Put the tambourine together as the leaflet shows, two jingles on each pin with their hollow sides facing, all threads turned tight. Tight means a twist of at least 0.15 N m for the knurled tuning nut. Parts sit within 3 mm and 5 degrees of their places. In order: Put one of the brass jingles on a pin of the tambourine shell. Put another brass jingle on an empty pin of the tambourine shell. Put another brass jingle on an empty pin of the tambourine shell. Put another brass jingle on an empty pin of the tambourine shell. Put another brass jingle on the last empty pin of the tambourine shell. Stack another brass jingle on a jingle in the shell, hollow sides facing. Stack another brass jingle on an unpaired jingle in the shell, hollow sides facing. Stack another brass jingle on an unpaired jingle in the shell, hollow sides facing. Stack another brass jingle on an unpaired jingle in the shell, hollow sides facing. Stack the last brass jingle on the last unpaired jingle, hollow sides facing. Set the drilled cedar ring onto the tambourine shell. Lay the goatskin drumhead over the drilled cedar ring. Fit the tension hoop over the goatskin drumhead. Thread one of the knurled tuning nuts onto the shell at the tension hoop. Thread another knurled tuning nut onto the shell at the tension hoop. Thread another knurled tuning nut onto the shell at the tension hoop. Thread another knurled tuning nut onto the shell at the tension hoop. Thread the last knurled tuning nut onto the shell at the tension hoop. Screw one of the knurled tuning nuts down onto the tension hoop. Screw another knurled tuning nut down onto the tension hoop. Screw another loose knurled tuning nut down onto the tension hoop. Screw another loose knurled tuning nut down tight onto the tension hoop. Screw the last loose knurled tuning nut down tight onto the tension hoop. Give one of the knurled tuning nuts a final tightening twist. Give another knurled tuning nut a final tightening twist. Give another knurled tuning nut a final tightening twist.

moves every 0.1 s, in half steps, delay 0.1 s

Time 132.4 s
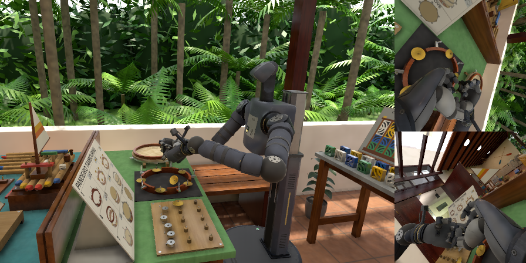C514 R472596540523500403408466479015t516525605i518565606m506544564r490542558l479541552e529632652 L471595543477500597563424515033t516486608i516420609m507456573r490458563l478460557e569586462

Rt501503501i500500501m500499510r500498508l500498507 Lt499500500r500501502
Rt500501500i500499500m500499509 Ll500501501
Rt500501500i500499500
Rt500501500i500499500l501500501 Lr500501501
Rt500503499i500497499m500501498r500501499l501500499 Ll501500501
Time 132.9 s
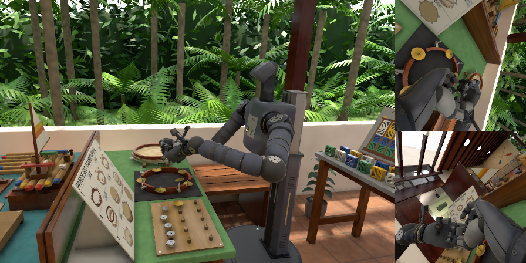C514 R472596540523500403408466479012t517527606i518565607m506543574r490540566l478539559e529632652 L471595543477500597563424515032t515486608i516420609m507456574r490459565l478461559e569586462

Rt501504499i501496499m500500497r500500497l501500497
Rt500500501i500500501m500500501r500500501l500500501
Rt500500501m500500502
R500500504t500495501i499506501r500500502l500500502 L500500498
R497500518t499489501i498513500m500500501 L505500484
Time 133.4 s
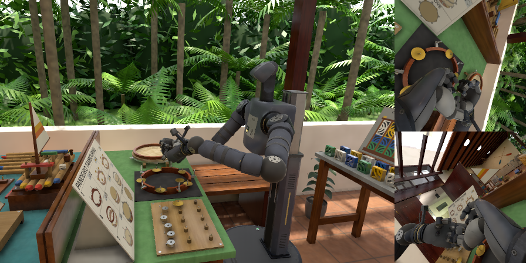C514 R472596540523500403408466479010t517529606i518564608m506543573r490540566l479539560e529632652 L471595543477500597563424515032t515486608i516420609m507456574r490460566l479461560e569586462

R492500536t497488501i498513499m500500501 L509500468
R494506548502498502500t499492500 L512498447
R496510552504494506500t499496500 L517498429
R498510534513486517500t501498500 L520500419
R501506512521478529500t500499500 L520500417
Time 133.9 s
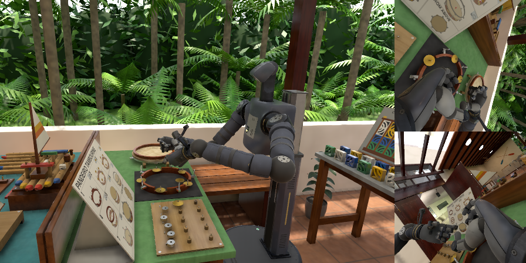C514 R471598551526503403410464475030t516516607i516578607m506543574r490540566l479539560e531633658 L475595529477500597563423515033t515486608i516420609m507456574r490460566l479461560e576585460

R502504502524472535500 L518500415
R504506500526470537500 L520500417
R506508498526470537500 L519500425
R510510496526472535500 L515500435
R510510494526472535500 L510500452
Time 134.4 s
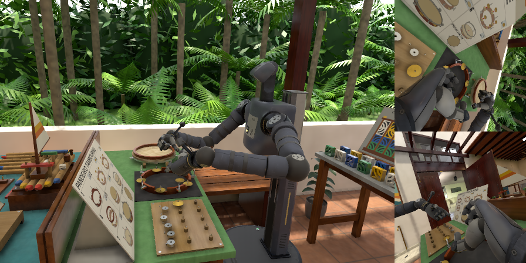C514 R473601551543537417436447444030t516516607i516578607m506543574r490540566l479539560e522625657 L480595507477500597563424515033t515486608i516420609m507456574r490460566l479461560e587582457

R510512494526472537500 L507500468
R510512494526472537500 L505500486
R512512495528472535500
R512510495526472535500
R512512495526472535500 L500500500
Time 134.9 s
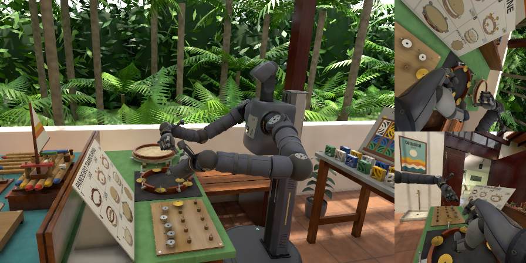C514 R476606551543570443474449418030t516516607i516578607m506543574r490540566l479539560e511613653 L481595501477500597563424515033t515486608i516420609m507456574r490460566l479461560e589581457

R514512493526472535500
R516512493526472537500
R514514493526472537500
R514514493526472535500
R514514495526472535500
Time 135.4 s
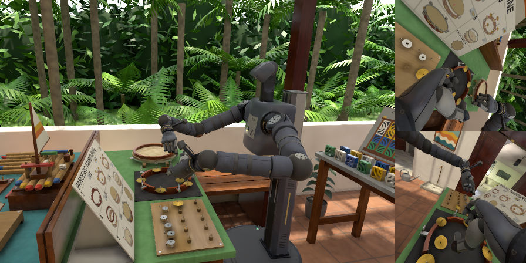C514 R479610550526593473512469406030t516516607i516578607m506543574r490540566l479539560e504601647 L481595501477500597563424515033t515486608i516420609m507456574r490460566l479461560e589581457

R514516495526472535500
R514522495523474531500
R512532497519480527500e495480486
R510548498511488517500e500500496
R506560498
